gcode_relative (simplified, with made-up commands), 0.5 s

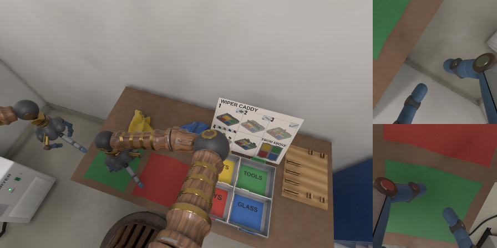R 451 125 111, 0 0 -100, -84 54 0, 45, tips 0 -33 179, 146 0 157, 0 32 179, -144 0 160. L 461 473 144, -1 0 -100, -99 17 1, 45, tips 0 32 179, 144 0 159, 0 -32 179, -146 0 158. Base. Camera 257 -259 1090, 45 15 -88, 31 -95 0

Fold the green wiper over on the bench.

T1 G91 G1 X1.3 Y-1.8 Z-17.5 A0.4 B0.2 C10.0 S45.3
T2 G91 G1 X-3.8 Y-47.3 Z-34.8 A0.2 B-0.4 C-3.2 S44.5
